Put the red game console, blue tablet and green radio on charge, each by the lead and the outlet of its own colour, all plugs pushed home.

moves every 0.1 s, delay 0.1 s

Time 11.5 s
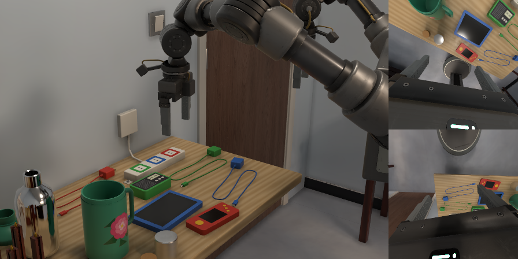C521 R575612630500600500463500407110e604537686 L486622566500600500537500593110e524543516

hold
B505500496
B518500485
B534499471
R496502504 L496503504 B547498460
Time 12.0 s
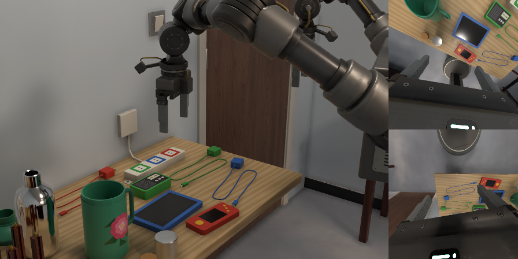C521 R574611633499600500460500408110e604537688 L483621571499600501540500592110e520543519

L495504506 B553498456
B550498459
B541499466
B527499478
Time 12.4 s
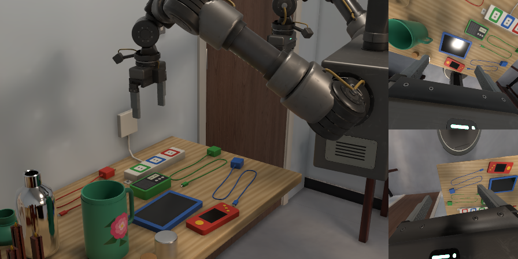C521 R561613653500600499449500414110e600537702 L463623604501600500552500586110e494543548

hold
R503498495 L503497495
hold
hold
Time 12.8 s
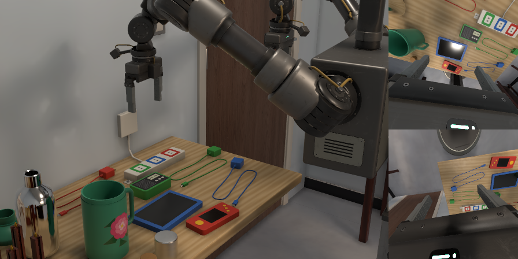C521 R561612654500600500447500415110e600537704 L463622606500600500553500585110e491543551

hold
hold
hold
hold
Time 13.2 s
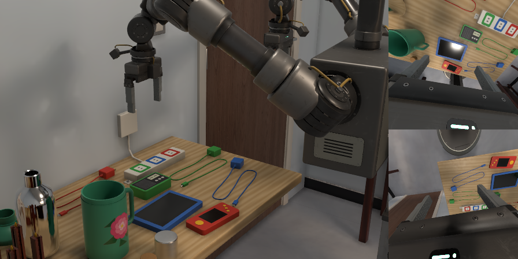C521 R561612655500600500447500415110e600537704 L462622607500600500553500585110e491543551

hold
hold
hold
R495506500499504500460e499499499 L499504502501503500460
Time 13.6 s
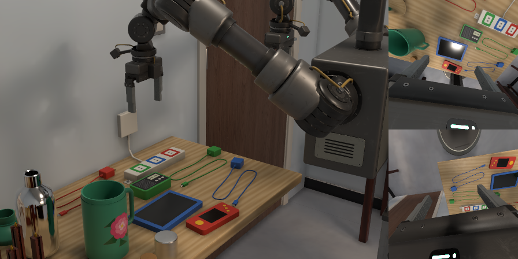C521 R561612654500600500447500415110e600537704 L462622606500600500553500585110e491543551

R489513498498510501460e497498496 L499510503502506500460
R479524496497517502460e490500495 L498519505503511500460
R470533495496523502460e479511497 L497527508504516500460
R464541495495526502460e469523501 L496534511505519500460e484525497
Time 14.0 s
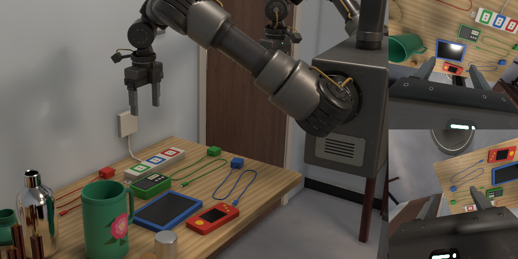C521 R556619653498600497435497425071e598537703 L462627608500600503561498579073e490545550

R461544495494527503468 L495539512505519500460e482530497
R460545494494526503500 L494542513506519501460e484529499
R461545494495525502500 L495543513506520501460
R461545494495524501500 L496544513506521502500
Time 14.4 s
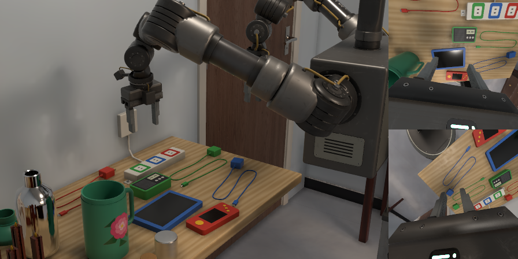C521 R539638651493599491411490456033e582551703 L460645614502599511582493557065e482558550

R461545494494524501500 L495545514506521502460
R460546494494524501500 L494546514507520502464
R461546494494524501500 L494544514506519503500e490534503
R461546494493524500500 L495543513506519504500
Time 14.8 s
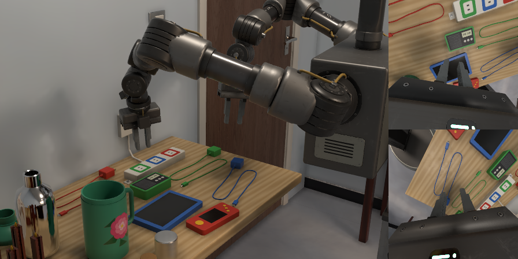C521 R525654649490599486402488484033e572563702 L458661618503598517594491534015e479567552

R461545494493524500500 L496541513507520504500
R461544495493524500500 L496538512507520504500e494533503
R461545494492525500500 L496536511506519504500e495533502
R461545494491527499500 L496533510506518504500
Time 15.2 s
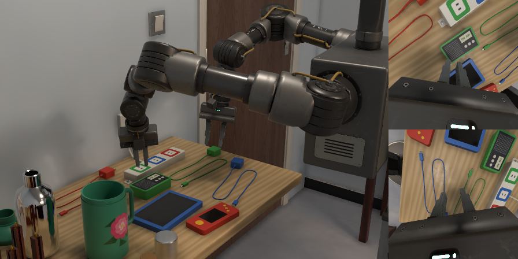C521 R508674647485597480403490523033e562585698 L456679624504597525600495503014e476584554

R462545494490528498500 L497529510506516504500
R463543494491527498500 L498523508504512503500
R467540495492523498500 L498516506503507502500
R475530495494516499500 L499508503
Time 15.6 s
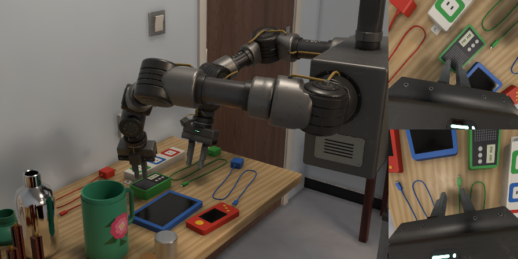C521 R495689645481595475415497552033e557598693 L455688627505595530599499487014e476590556

R483522497496510500500
R491510498 L501500500500500501500
R497504499
hold
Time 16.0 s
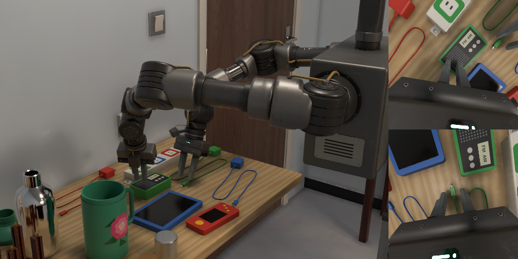C521 R489697644479594473422500562033e555607688 L455689627505595531599500485014e476592556

hold
R500503499500501500500 L499504499
R500506498500502500491 L498508499
R500510497500503499500 L498512499500500499500
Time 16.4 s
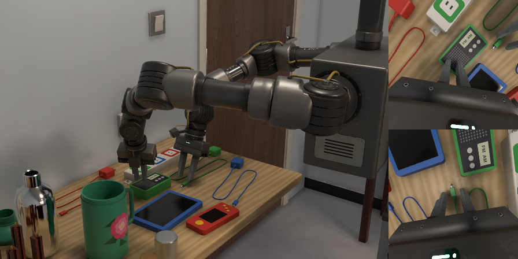C521 R489698643478594473423500563033e554608688 L455691627504595531599500485014e476593556

R500511497 L498513500
R500509498500501500500 L499513500
R500505499 L500510499
L500508499
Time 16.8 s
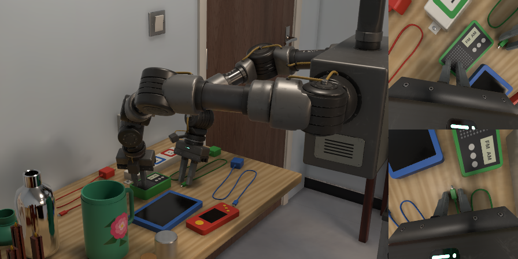C521 R489701643478594474424500565024e554611687 L454695627505595531599500485014e476597557

R500502501 L500510499
L500511499
L500512499
hold
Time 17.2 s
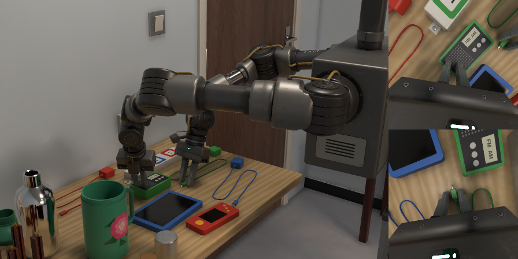C521 R489701643478594474424500565024e554611687 L454695627505595531599500485014e476597557

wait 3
R497501501
hold
R497502501
hold
hold
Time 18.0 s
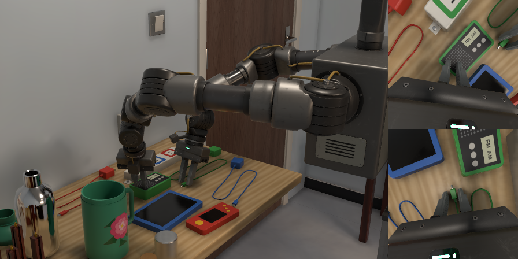C521 R488702643478594474424500565024e554611686 L454695627505595531599500485014e476597557

hold
hold
R498502500
R498503500
R498503500500500500476
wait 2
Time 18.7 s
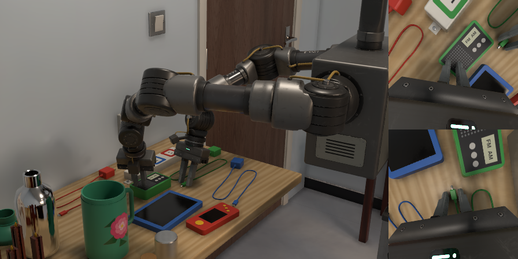C521 R488702643478594474424500565024e554611686 L454695627505595531599500485014e476597557

hold
hold
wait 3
R497499503
R494497506 L500513499
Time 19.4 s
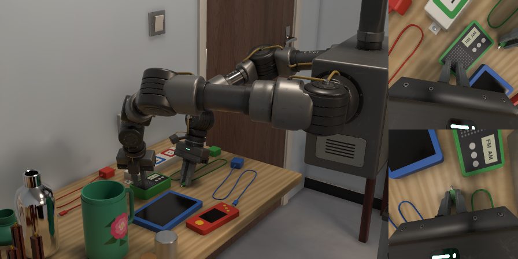C521 R488702643478594474424500565012e554611686 L454695627505595531599500485014e476597557

R487495513500499499500
R480495519 L500514499
R473496524500498499500
R471498523
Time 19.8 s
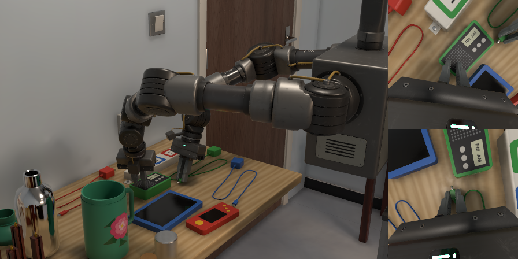C521 R484700647478594474423500564012e553610684 L454695627505595531599500485014e476597557

R475500516
R482502507
R489503501
R493503498
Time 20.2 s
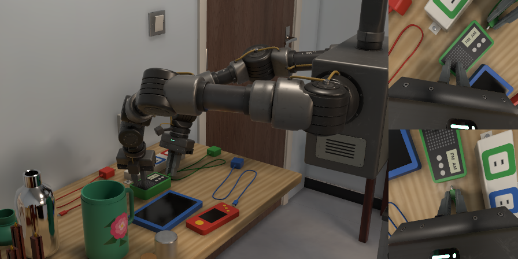C521 R476699653479594473422501563012e548610675 L454695627505595531599500485014e476597557

R497503499500500500500
hold
hold
hold
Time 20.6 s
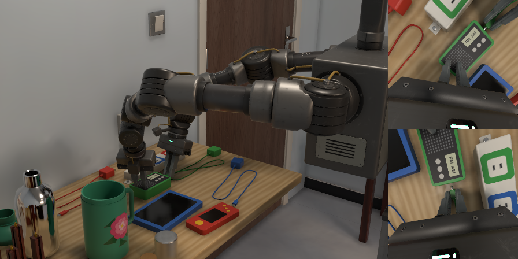C521 R475699653479594474422500563012e547611673 L454695627505595531599500485014e476597557

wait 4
R497503501
hold
hold
hold
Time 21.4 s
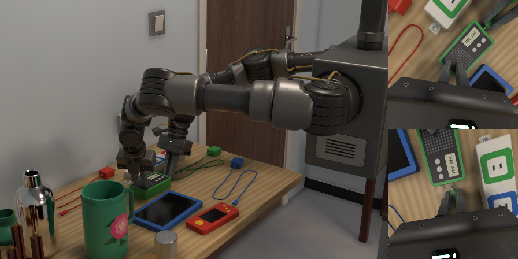C521 R474699653479594474422500563012e547611673 L454695627505595531599500485014e476597557

hold
R499502500
R499501500500499500500
R498501499
R497501497499499500500
R496502496499499500500
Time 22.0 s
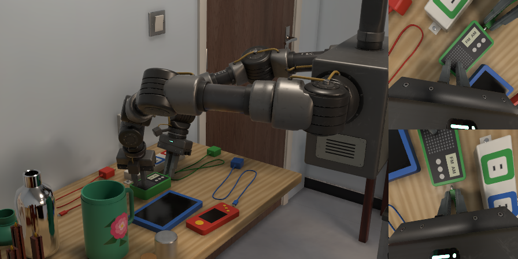C521 R474699652479594473422500562012e547610673 L454695627505595531599500485014e476597557

R495502496
R495502496
R494501495
R493501494
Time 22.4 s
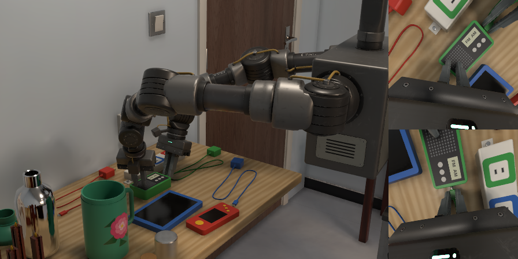C521 R474699651479594473422500562012e547611672 L454695627505595531599500485014e476597557

R492501493
R492500492
R491500492
R492500491 L501514500499501499500
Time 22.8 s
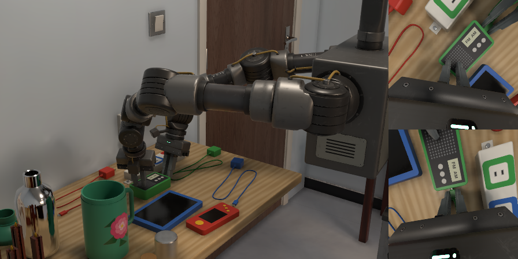C521 R473699650480594474422500562012e546611669 L454695627504595531599501485014e476597557

R492500492
R494500493
hold
hold
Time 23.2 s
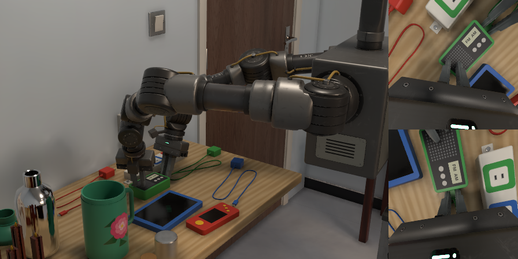C521 R472699649480594474422500562012e545611667 L453695627504595530599501485014e476597558

R496500496
R497500497498499501514
hold
hold
hold
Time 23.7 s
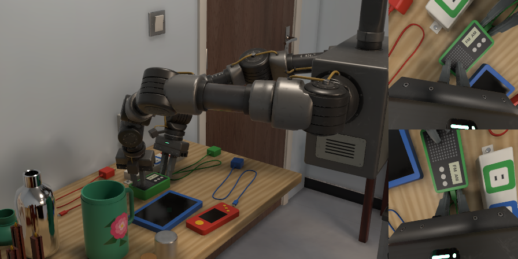C521 R472699649479594473421500562026e545611667 L453695627504595530599501485014e476597558

R497501499
R497496499 L503510501
R497489498 L503504501
R498480498 L503495501
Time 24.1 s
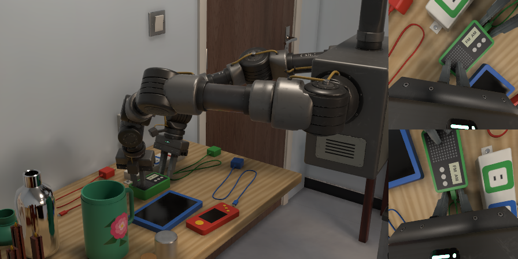C521 R472697649479594473421500562026e546609669 L453695627504595530599500485014e476597557

R499473498 L503484501
R500473500 L500474500
R501479500 L500471499
R501490500500500500500 L501478500
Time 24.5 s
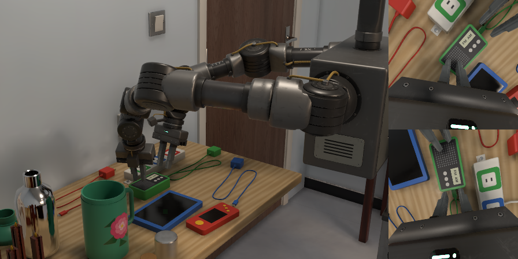C521 R471688648479594472421500562026e546604672 L454688627505595530599500484014e476593556

L500486500
L500493500
hold
hold
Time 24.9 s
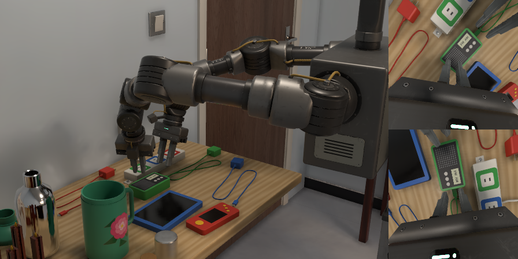C521 R471687648479594472421500562026e546602673 L454683627505595530599500484014e476589555

hold
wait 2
R500500499
R501499499
R502498499
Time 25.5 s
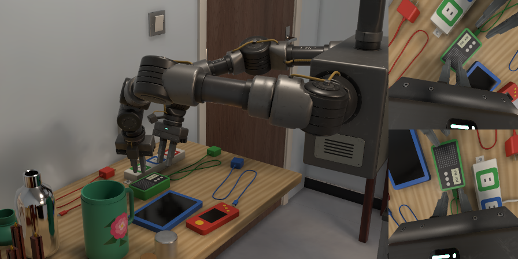C521 R471687648479594472421500562026e546602672 L454683627505595530599499484014e476589555

hold
hold
hold
R507500495500499500506 L502501496499498500500
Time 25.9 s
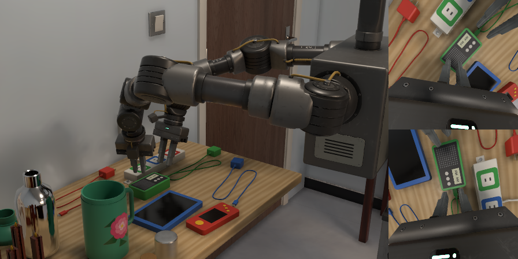C521 R472686648479594473421500562026e546602673 L454683627505595530599499484014e476589555

R517500489500497500500 L504501491497495499500
R530500481501494500500 L508501483495491498500
R541499475501492500500 L512501476493488498500
R550500470500491500500 L515502469492485498500
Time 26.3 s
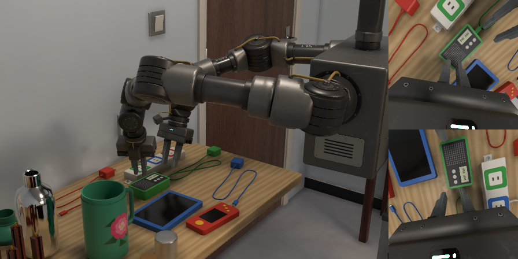C521 R480686643480594472418500557032e550600682 L456683623504596526600497493014e475588552

R552501469500492500500 L516502465491485498500e497492484
R554503467500492499500 L517504463491484498500e497493483
R553504466500491499500 L517506463491484499500e498495486
R553508467499491499500 L517509464491484499500
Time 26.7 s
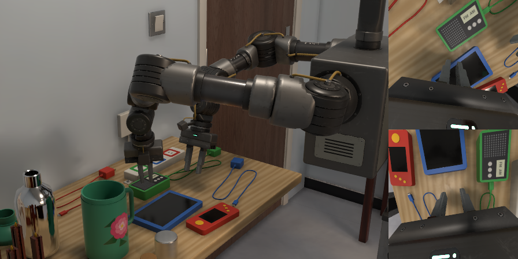C521 R497687632483594471413499549032e554600689 L461684611502599517599496512014e474585546

R552511468499491499500 L516510465491484499500
R549514470499491499500 L514513469492485500500
R544517473500492500500 L512516473492487500500
R533517479500494500500 L509515480494491500500
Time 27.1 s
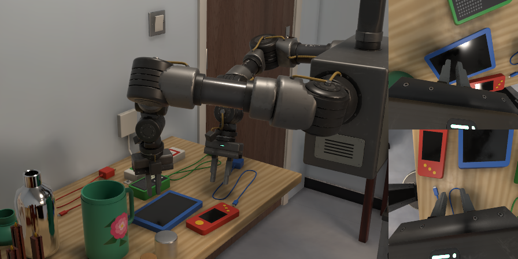C521 R518690619487594468408500538032e556604691 L468688597500600506594498534014e473586541

R522514487 L507512487496495500500
R510508494500498499500e499503498 L503507494499498500500
R504503498
hold
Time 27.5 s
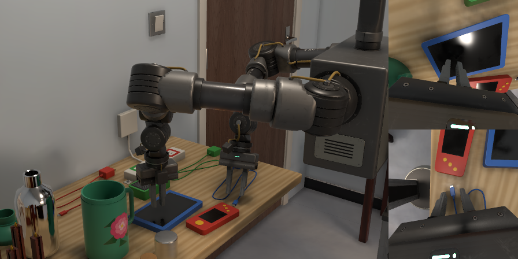C521 R528696613489594468406500533032e555609689 L470693591500600500591500542014e472589540

hold
hold
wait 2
R500502499500502500500 L501504500
R501505499499504501492 L501508500
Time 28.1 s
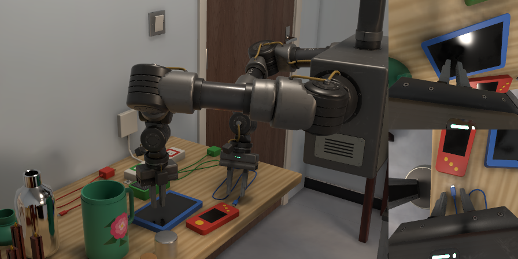C521 R528696613489594468405500532032e555609689 L470693591500600500591500542014e472590540

R502510499499505501500 L501512499
R502512499500504500500 L501514500500499501500
R501512499500503500500 L501513500
R500510499 L501510499
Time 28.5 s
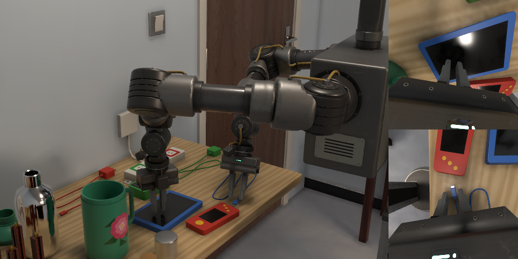C521 R528699613487594468407500537024e556612689 L471697591500600500591500543014e472592541

R500507500 L500506499
R500504500500500500476 L500507500
L500508500
L500509500
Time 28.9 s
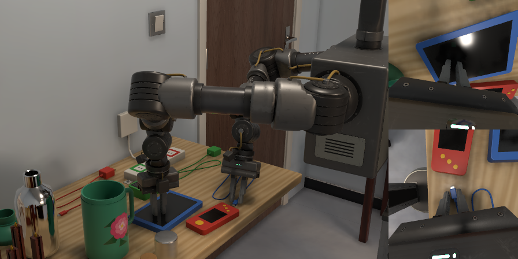C521 R528702612486594468408500539012e556614689 L471699591499600500590500543014e472594541

hold
hold
R499498500 L500510499
R499494500
R498488501 L500511499
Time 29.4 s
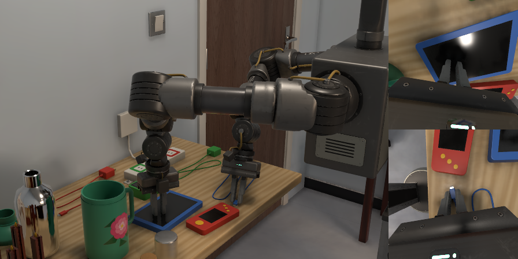C521 R528702612486594468408500539012e556614689 L471699591500600500590500543014e472594541

R495484502
R489478503 L500512500
R481475505
R471476509500502499500
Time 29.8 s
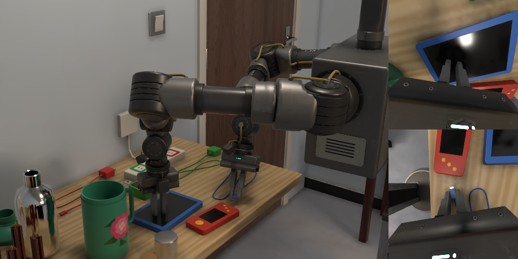C521 R527696613486594468408499539012e556609690 L471699591500600500590500543014e472594541

R463481512500505499500
R456488514500509500500
R454495515500511500500
R454502515500512500500
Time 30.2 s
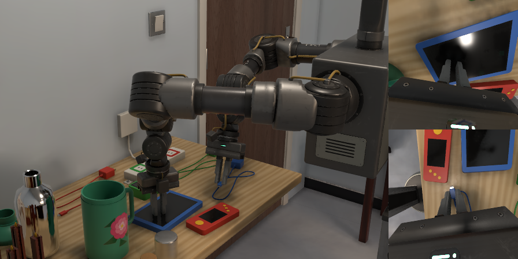C521 R512688618484594469411500546012e554603687 L471699591500600500590500543014e472594541

R457508514500510500500
R465518511500507500500
R474524509
R484525505
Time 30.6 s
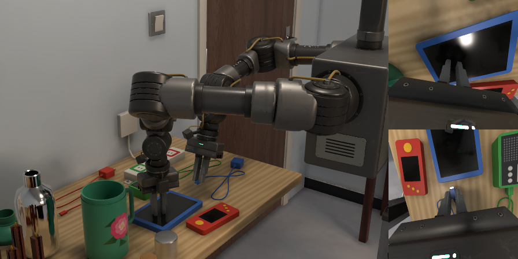C521 R497692623481594471417501556012e551606682 L471699591500600500590500543014e472594541

R491521503500501501500
R496517501
R498513501
R499509501
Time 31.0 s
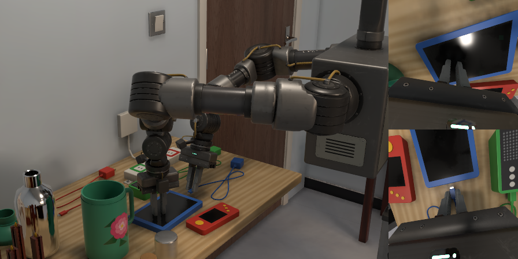C521 R494699624480594472418500557012e551611681 L471699591500600500590500543014e472594541

R499507500
hold
hold
R498501501
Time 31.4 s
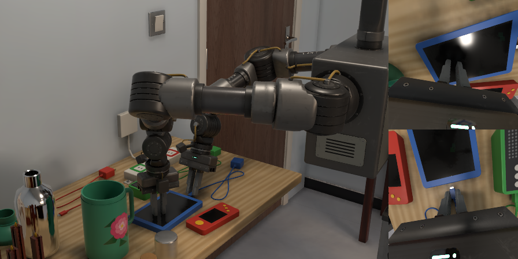C521 R494701624480594472418500557012e551612680 L471699591500600500590500543014e472594541

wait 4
R497502501
hold
R497502501
hold
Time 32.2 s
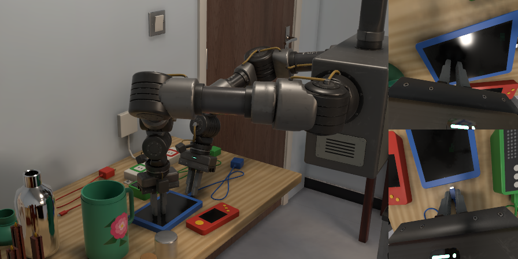C521 R494701624480594472418500557012e551612680 L471699591500600500590500543014e472594541

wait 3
R498501500
R498501498
R497501497
R496500496500500499500
R495500496
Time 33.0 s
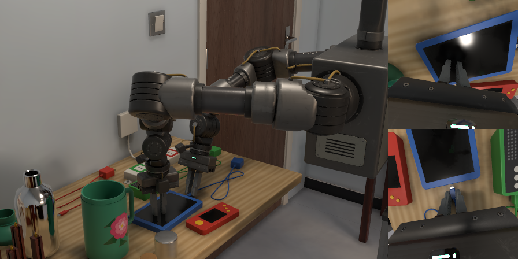C521 R493701623480594472418500557012e550612679 L471699591500600500590500543014e472594541

R495500495
R494500494
R494500493
R493500492 L500512500
